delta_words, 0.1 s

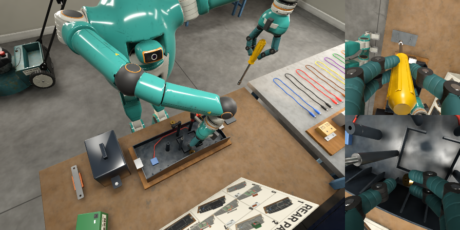R 125 651 292, -28 95 -11, 65 28 71, 17, tips 0 -17 146, 12 16 146, -12 17 147. L 331 378 535, 0 100 0, 61 0 -79, 13, tips 0 16 145, 12 -12 145, -12 -16 146. Base. Camera 742, 5 83 55, 100 -6 0

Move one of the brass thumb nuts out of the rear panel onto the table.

R right 1 down 12 near 1 tipaway 0 open 1t500500500i500500500m500500500 L right 0 close 13t500481491i500512495m500519492 B500500500
